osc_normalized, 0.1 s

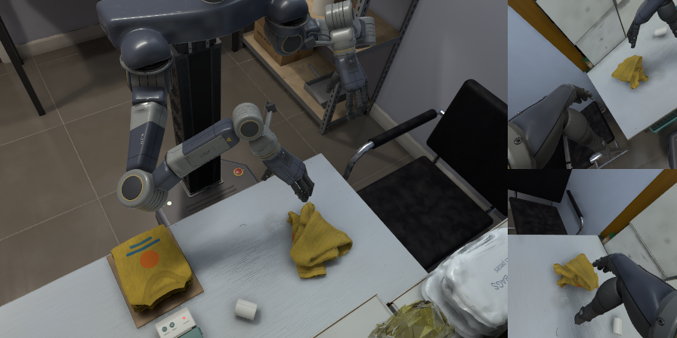R 448 -10 212, 0 0 -100, 77 64 0, 96, tips 15 -12 123, 21 105 124, 4 106 125, -13 106 122, -28 104 102. L 324 253 281, 0 0 -100, -100 9 0, 96, tips 15 12 123, 21 -106 124, 4 -106 125, -13 -107 122, -28 -104 102. Base. Camera 875 -441 1070, -48 36 -80, 52 85 7

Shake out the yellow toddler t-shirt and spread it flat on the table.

[0.024, 0.037, -0.014, 0.000, 0.000, 0.014, -0.83, 0.000, 0.052, 0.013, 0.000, -0.035, 0.007, 0.000, -0.032, 0.000, 0.000, -0.014, 0.000, 0.000, -0.013, 0.006, 0.000, 0.000, 0.000, 0.000, 0.000, 0.000, -1.00, 0.000, 0.000, 0.000, 0.000, 0.000, 0.000, 0.000, 0.000, 0.000, 0.000, 0.000, 0.000, 0.000, 0.000, 0.000, 0.000, 0.000, 0.000]
